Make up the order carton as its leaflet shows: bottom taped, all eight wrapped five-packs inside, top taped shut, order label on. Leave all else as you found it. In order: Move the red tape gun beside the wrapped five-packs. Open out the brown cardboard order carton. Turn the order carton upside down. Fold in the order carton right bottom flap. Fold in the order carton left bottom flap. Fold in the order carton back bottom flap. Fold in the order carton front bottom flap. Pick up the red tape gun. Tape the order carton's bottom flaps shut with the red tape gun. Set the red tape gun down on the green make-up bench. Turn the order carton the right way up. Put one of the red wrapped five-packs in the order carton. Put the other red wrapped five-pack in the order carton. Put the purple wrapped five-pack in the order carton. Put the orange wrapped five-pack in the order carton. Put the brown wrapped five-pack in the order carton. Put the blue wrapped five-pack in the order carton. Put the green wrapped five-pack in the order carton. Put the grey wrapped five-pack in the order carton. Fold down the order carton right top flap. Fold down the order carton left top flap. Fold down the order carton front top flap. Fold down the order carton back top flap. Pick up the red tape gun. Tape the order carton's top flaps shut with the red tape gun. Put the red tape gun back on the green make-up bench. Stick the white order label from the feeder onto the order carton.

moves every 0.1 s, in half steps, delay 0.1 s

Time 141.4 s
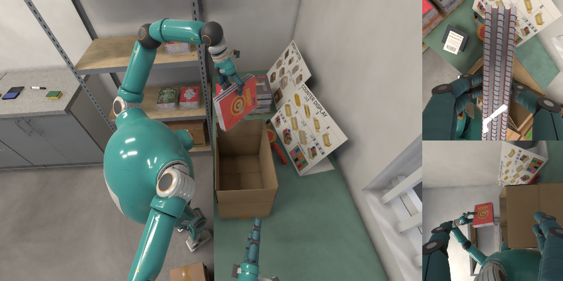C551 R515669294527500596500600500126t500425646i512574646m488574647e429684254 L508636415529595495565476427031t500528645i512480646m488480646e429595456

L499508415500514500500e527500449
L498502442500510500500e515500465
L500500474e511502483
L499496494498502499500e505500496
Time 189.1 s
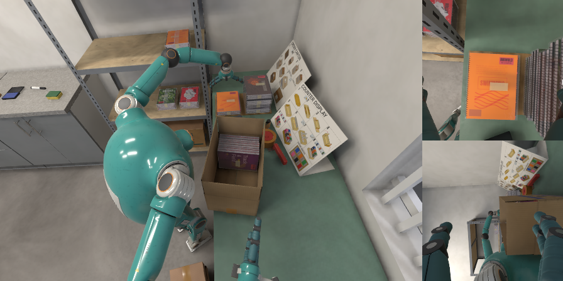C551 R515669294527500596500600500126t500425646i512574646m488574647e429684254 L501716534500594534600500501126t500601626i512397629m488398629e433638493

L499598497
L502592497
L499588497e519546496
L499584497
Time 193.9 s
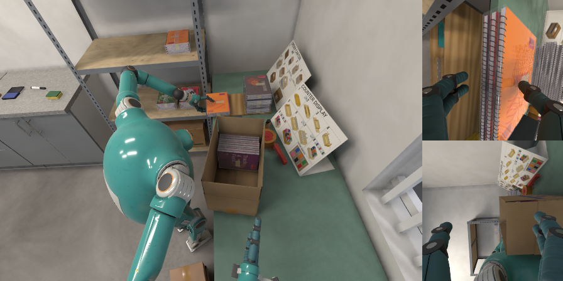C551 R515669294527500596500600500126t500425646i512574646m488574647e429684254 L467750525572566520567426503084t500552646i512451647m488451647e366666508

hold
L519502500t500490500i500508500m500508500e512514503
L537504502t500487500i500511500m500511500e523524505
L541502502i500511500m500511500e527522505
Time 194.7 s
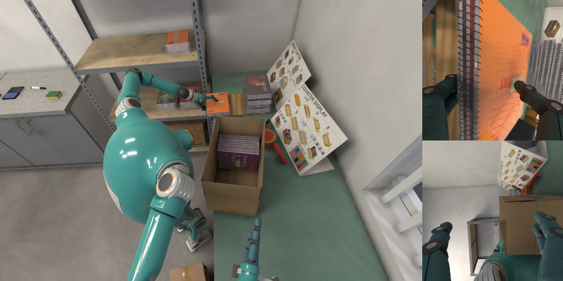C551 R515669294527500596500600500126t500425646i512574646m488574647e429684254 L476747525572566520567426503071t500543646i512456647m488456647e370669509

L503448499t500493499i500507499m500507499
L510438499t500493499i500508500m500508500
L514438500t500502500i500503500m500503500
L522438499i500503501m500501501
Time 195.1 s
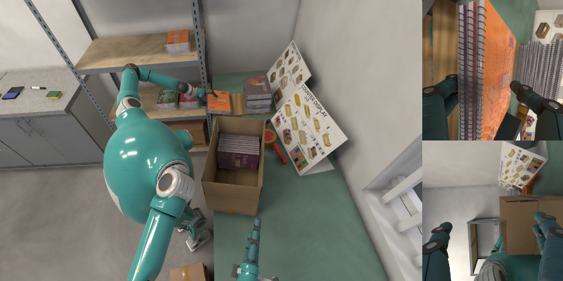C551 R515669294527500596500600500126t500425646i512574646m488574647e429684254 L477737526573566521567425503059t500536645i512459646m488461646e369664509

L526442500500500504500i500503500
L535450501499500513500m500502500
L541458502498500525500i500505500e561460505
L542468500500500531500m500504500e571466504
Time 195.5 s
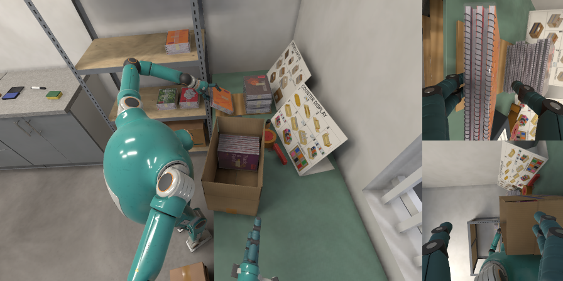C551 R515669294527500596500600500126t500425646i512574646m488574647e429684254 L483725526568570520571430503064t500540645i512459647m488459647e374656509

L542474498499500532500i500505500m500504500
L539482498499500532500
L543482499499500532500i500504499
L545486500499500532500
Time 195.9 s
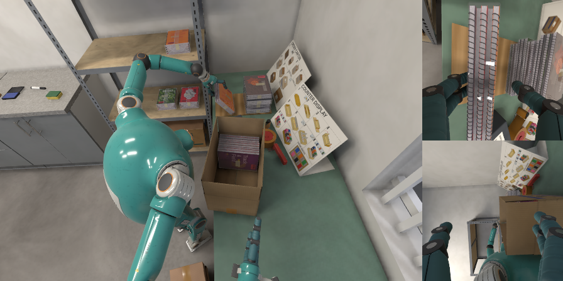C551 R515669294527500596500600500126t500425646i512574646m488574647e429684254 L491721526550585520586449504062t500540645i512461647m488461647e389651510

L543488499498500529500
L524494499498500518500
L507498500m500500499
Li500499500
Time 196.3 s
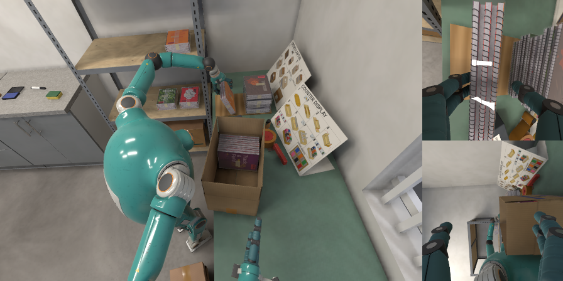C551 R515670294527500596500600500126t500425646i512574646m488574647e429684254 L498719526534592518593464504060t500540645i512463646m488463647e405650508

Lm500499500
Lt500496500i500501500m500504500
Lt500488500i500500501m500500501
hold
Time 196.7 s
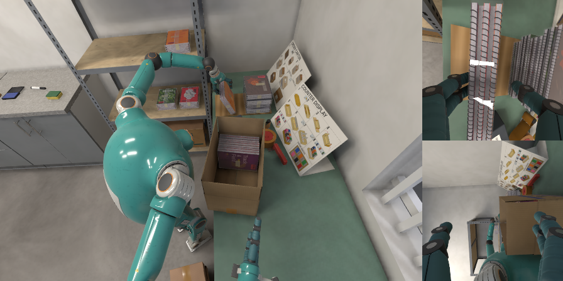C551 R515669294527500596500600500126t500425646i512574646m488574647e429684254 L498719526535592518593464504059t500538645i512462646m488462647e406650508

Lt500488500m500499500
Lt500488500
Lt500496499i500506499m500506499
Lt500490496i500513498m500513498
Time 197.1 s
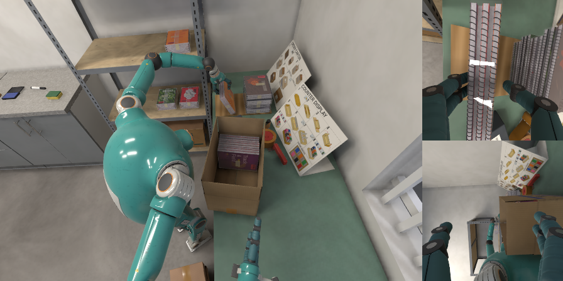C551 R515669294527500596500600500126t500425646i512574646m488574647e429684254 L498719526535592518593464504045t500523645i512461647m488461647e405650508

Lt500484492i500520496m500520496
Lt500482492i500519496m500519496
Lt500479492i500520495m500521495
Lt500480492
hold
Lt500479491i500519495
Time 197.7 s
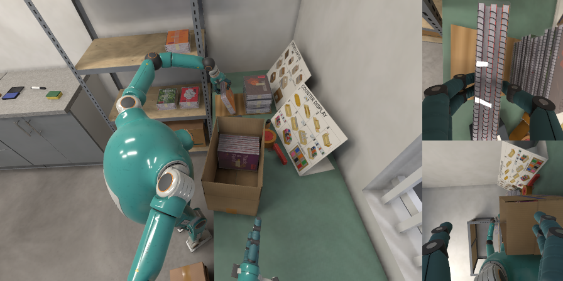C551 R515669294527500596500600500126t500425646i512574646m488574647e429684254 L498719526535592518593464504031t500518643i512471646m488470646e405650508

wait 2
L497480493500504500500
L495458485502508501500
L497422467503514499500
L498394447500520500500
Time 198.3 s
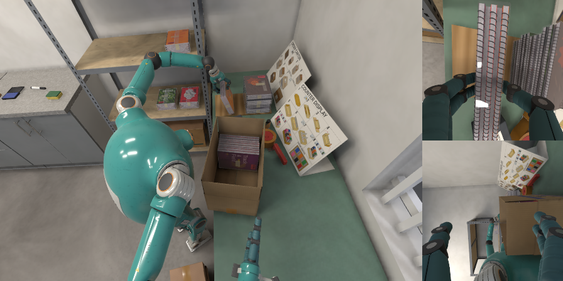C551 R515669294527500596500600500126t500425646i512574646m488574647e429684254 L497716525534592518594465501031t500518644i512471646m488470646e404648508

L499388433502522501500e490448489
L503394427502522501500e501450487
L505398425501520503500e507454485
L505394425501520503500e511456483
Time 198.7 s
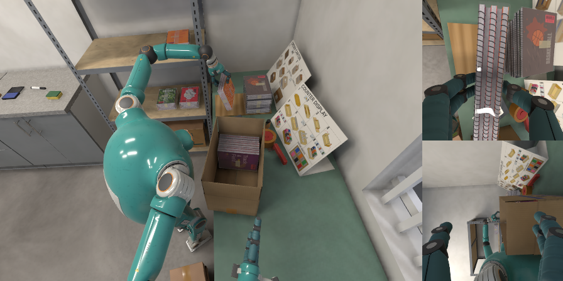C551 R515669294527500596500600500126t500425646i512574646m488574647e429684254 L498694512536592513593466486031t500518644i512471646m488470646e403638506

L505394425502522501500e514458481
L505396425502522501500e517456477
L505398425501520503500e523456474
L506400426501520503500e527458472
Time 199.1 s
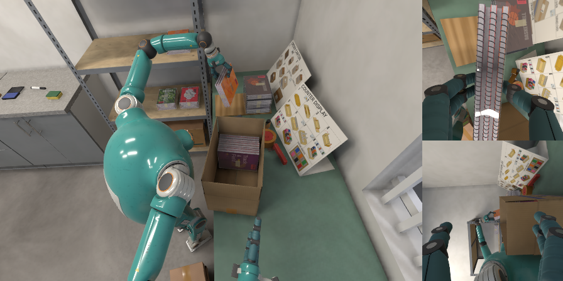C551 R515669294527500596500600500126t500425646i512574646m488574647e429684254 L499671496536593508590467471031t500518644i512471646m488470646e406629501

L506396423502522501500e529458469
L504398422502522501500e530456464
L506412412502524504500e535456458
L508430401502526504500e539460456
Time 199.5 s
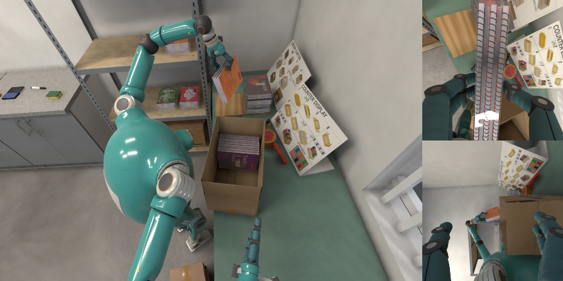C551 R515669294527500596500600500126t500425646i512574646m488574647e429684254 L501650479536593504585469457031t500519644i512471646m488470646e412619495

L509452388502532504500e540472459
L508468382502534501500e542478460
L508482378502534504500e544482457
L508490378502534504500e543482454
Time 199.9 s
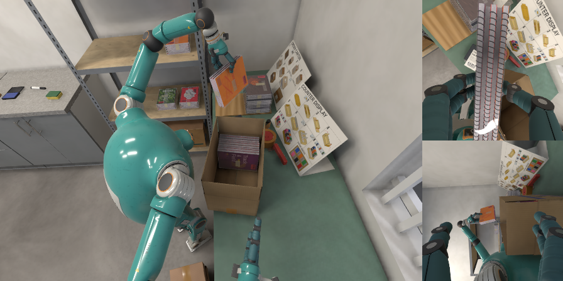C551 R515669294527500596500600500126t500425646i512574646m488574647e428684254 L503639456533594498574472438031t500519644i512471646m488470646e421612485

L508494375502532504500e546484449
L505498376501530503500e546486446
L503500375502526501500
L502504376502522501500
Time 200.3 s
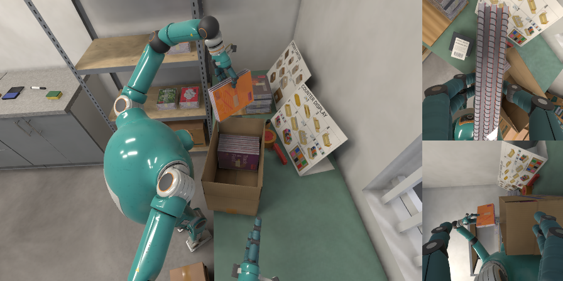C551 R515670294527500596500600500126t500425646i512574646m488574647e429684254 L505638428529595492558476422031t500519644i512471646m488470646e432609474

L500510380501520503500
L500508387499518502500
L500506413499514502500
L500502443500510500500
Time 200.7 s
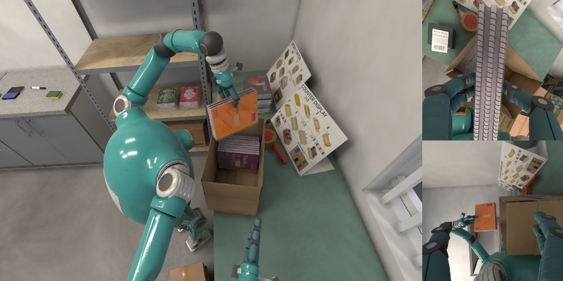C551 R515670294527500596500600500126t500425646i512574646m488574647e429684254 L506640402526596488545478414031t500519644i512471646m488470646e441607459

L499498476
L499496494
hold
hold
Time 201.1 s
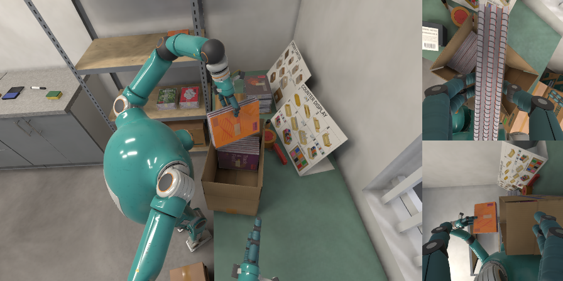C551 R515670294527500596500600500126t500425646i512574646m488574647e429684254 L506641394525596488541478412031t500519644i512471646m488470646e444607454

L500512500498504499500
L500532500500510500500
L501554494503518499500
L502568485507526500500
